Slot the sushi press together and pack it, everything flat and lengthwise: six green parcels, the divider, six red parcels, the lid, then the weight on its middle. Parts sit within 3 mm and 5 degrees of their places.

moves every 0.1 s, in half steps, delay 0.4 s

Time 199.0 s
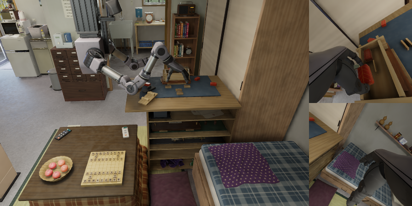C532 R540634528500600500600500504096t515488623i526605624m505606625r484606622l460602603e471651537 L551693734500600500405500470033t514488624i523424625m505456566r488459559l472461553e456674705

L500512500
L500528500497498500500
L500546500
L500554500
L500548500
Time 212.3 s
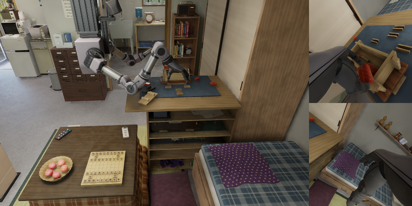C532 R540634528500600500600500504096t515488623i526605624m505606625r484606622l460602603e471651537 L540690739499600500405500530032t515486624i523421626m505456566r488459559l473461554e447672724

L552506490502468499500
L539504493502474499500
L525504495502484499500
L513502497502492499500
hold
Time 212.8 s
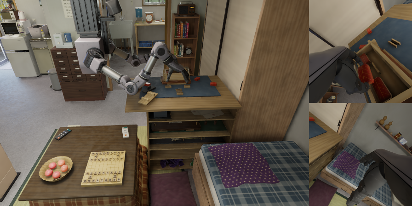C532 R540634528500600500600500504096t515488623i526605624m505606625r484606622l460602603e471651537 L556691736499600500400499496032t515486624i523421626m505456566r488459559l473461554e460667710

hold
L498502501
hold
hold
L500510500
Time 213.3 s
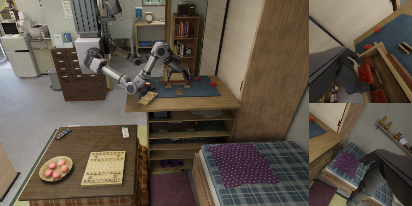C532 R540634528500600500600500504096t515488623i526605624m505606625r484606622l460602603e471651537 L562692735500600500402500483032t515486624i523421626m505456566r488459559l473461554e464663705

L499522498
L499538498
L500544500
L500540500
L500528500
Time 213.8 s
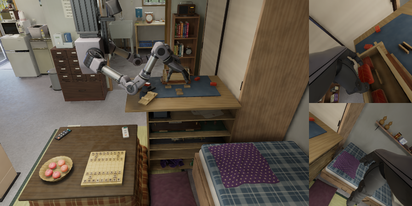C532 R540634528500600500600500504096t515488623i526605624m505606625r484606622l460602603e471651537 L562692735500600500402500483032t515486624i523421626m505456566r488459559l473461554e464664705

L500514500
hold
hold
hold
Lt500497500i500503500
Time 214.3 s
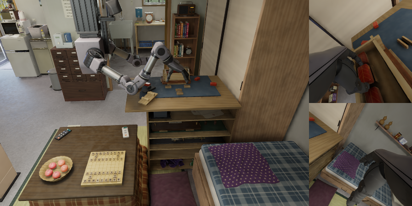C532 R540634528500600500600500504096t515488623i526605624m505606625r484606622l460602603e471651537 L562702735500600500401500483032t515486624i523421626m505456566r488459559l473461554e462666705

L500498500t499500500i500501500
Lt500501500i500499500
hold
Lt501501500i500499500
Lt500501500i500499500
L500496500t500505500i500495500
Lt500507500i500493500m500500504r500501503l500501503
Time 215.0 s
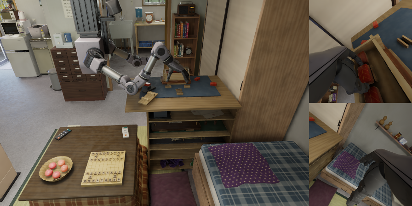C532 R540634528500600500600500504096t515488623i526605624m505606625r484606622l460602603e471651537 L562703735500600500402500483033t514486624i523420626m505456566r488459559l473461554e462666705

Lm500500506r500501505l500501504
Li500498500m500500506r500501505l500501504
Lm500500504l500500503
Lr500500502
L500496500t500502500i500498500
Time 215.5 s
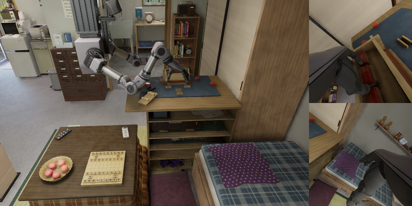C532 R540634528500600500600500504096t515488623i526605624m505606625r484606622l460602603e471651537 L562702735500600500402500483040t514491624i524415626m505456567r488459560l473462554e462666705

L500484500498502501500t500504500i500496500m500500501
L496468498
L473458486500504500500
L443462473500510500500
L419478463500514500500
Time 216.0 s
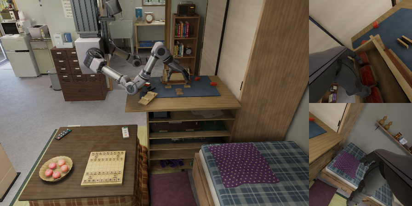C532 R540634528500600500600500504096t515488623i526605624m505606625r484606622l460602603e471651537 L562702735500600500402500483045t515495624i524413626m505457573r489460565l473462559e462666705

L408490460498516501500
L402500455498516501500
L403502456498516501500
L402506455500518503500
L406508457500518503500
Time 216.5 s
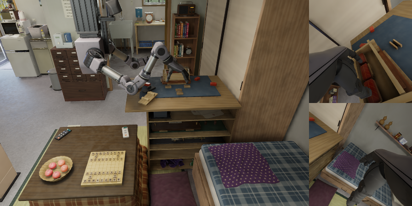C532 R540634528500600500600500504096t515488623i526605624m505606625r484606622l460602603e471651537 L551693730501600501401501489051t514499624i525409626m505457574r489460566l473462559e455674706

L404510455498516501500
L406514457498516501500
L406520457497518503500
L407526458497516503500
L410536458498516501500
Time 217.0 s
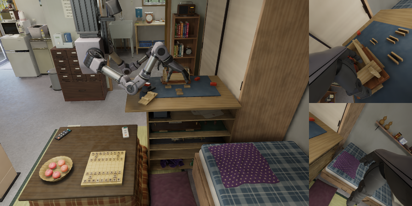C532 R540634528500600500600500504096t515488623i526605624m505606625r484606622l460602603e471651537 L525694718500600501400500505051t514499624i525409626m505457574r489460566l473462559e434689708

L415548459498516501500
L430562467498512501500
L445570476498508501500
L467562486498506501500
L488542495
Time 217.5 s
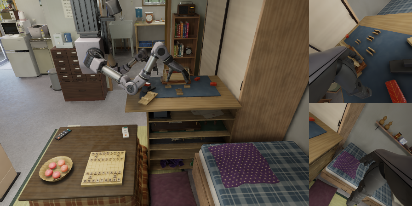C532 R540634528500600500600500504096t515488623i526605624m505606625r484606622l460602603e471651537 L500700707500600500402500519051t514499624i525409626m505457574r489460566l473462559e410697709

L499522498
hold
hold
hold
hold
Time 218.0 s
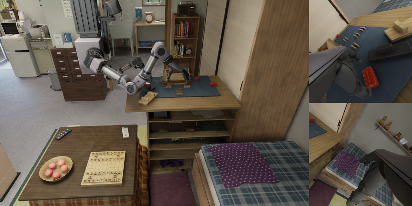C532 R540634528500600500600500504096t515488623i526605624m505606625r484606622l460602603e471651537 L488714701500600500404500527051t514499624i525409626m505457574r489460566l473462559e392700704

L500518500t501498500
L500536500502500499500t501495500i500504500
L500536500
L500522500t500495500
Lt500495500i500504500
Lt500495500
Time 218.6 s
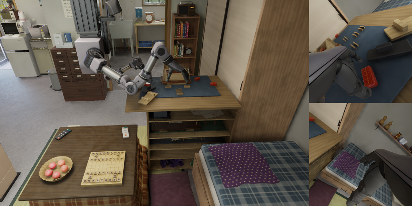C532 R540634528500600500600500504096t515488623i526605624m505606625r484606622l460602603e471651537 L488717701500600500404500527050t515498624i525409626m505457574r489460566l473462559e391700703

L500500500t500496500i500504500
Lt500497500i500504500
Lt500501500i500500499
Lt500496500i500504500m500500499r500500499l500500499
Lt500495500m500500497r500500497l500500498
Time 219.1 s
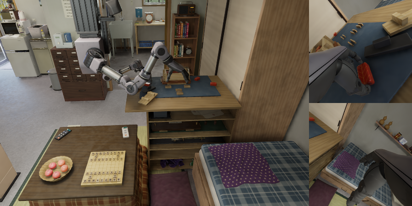C532 R540634528500600500600500504096t515488623i526605624m505606625r484606622l460602603e471651537 L488723701500600500404500527040t515491624i524415626m505457574r489460566l473462559e389701701

Lt500494500i499506500l500500497
Lm500500497r500500497
Lm500500497r500500497l500500498
Lt501495500i500505500m500500497l500499498
Lt501494500i500505500m500500497r500499498
L500498500i500505500m500500497
L501484502
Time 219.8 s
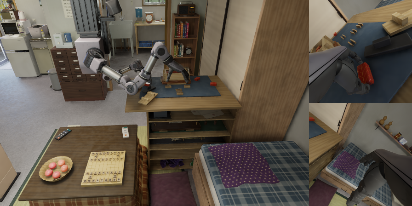C532 R540634528500600500600500504096t515488623i526605624m505606625r484606622l460602603e471651537 L488723701500600500404500527037t515489624i524417626m505457571r489460563l473462556e389701701

L504466502
L512440505500498500500
L522420508500494500500i500506500m500499500r500499499l500499499
L541414515500492500500
L557424517498490501500
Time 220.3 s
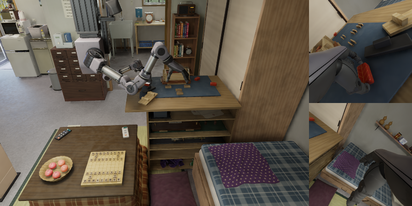C532 R540634528500600500600500504096t515488623i526605624m505606625r484606622l460602603e471651537 L488721701500600500404500526035t515488625i524418626m505456567r488459560l473461554e389701701

L572436523498486501500
L584446528500482500500
L588462530503482500500t501493499i500505499
L592472532502482499500
L595482532500482500500
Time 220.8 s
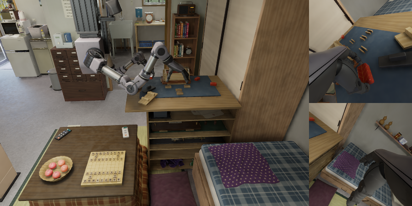C532 R540634528500600500600500504096t515488623i526605624m505606625r484606622l460602603e471651537 L496702704500600500402500521035t515487625i524419626m505456566r488458559l472460553e406699706

L597490534500480500500
L597496531502480499500
L598500532503480497500
L591504530503482497500t500496500i500506500
L584508528502484499500
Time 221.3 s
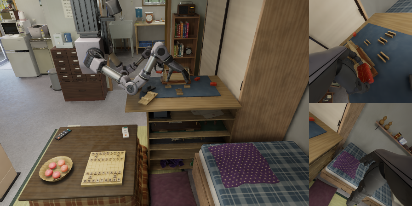C532 R540634528500600500600500504096t515488623i526605624m505606625r484606622l460602603e471651537 L520692712499600500400499504033t515486624i524419625m505456566r488458559l472460553e433691704

L563508522502486499500
L544506515502490499500
L524506506
hold
hold
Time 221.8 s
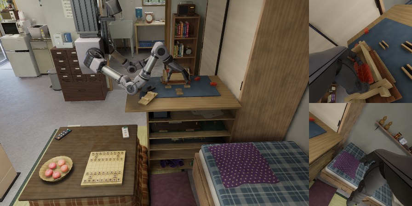C532 R540634528500600500600500504096t515488623i526605624m505606625r484606622l460602603e471651537 L545692721499600500401499487033t515486624i523420626m505456566r488458559l472460553e452679700

L500500500
L500502500t501493499i500506499
L500514500
L500528500502498499500
L500544500
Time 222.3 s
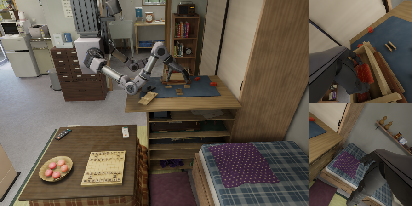C532 R540634528500600500600500504096t515488623i526605624m505606625r484606622l460602603e471651537 L551693723499600500402499483033t515486624i523421626m505456566r488458559l472460553e456676700

L500554500
L500548500
L500534500499500498500
L500518500
hold
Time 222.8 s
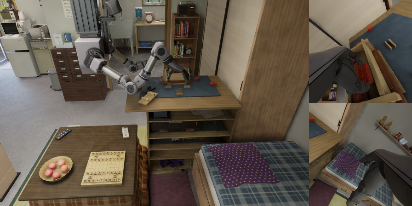C532 R540634528500600500600500504096t515488623i526605624m505606625r484606622l460602603e471651537 L551700723500600501402500482032t515485624i523421625m505456566r488458559l472460553e454677699

hold
L500500500
Lt500496500i500504500
L500502500t500499500i500501500
Lt500501500i500499500
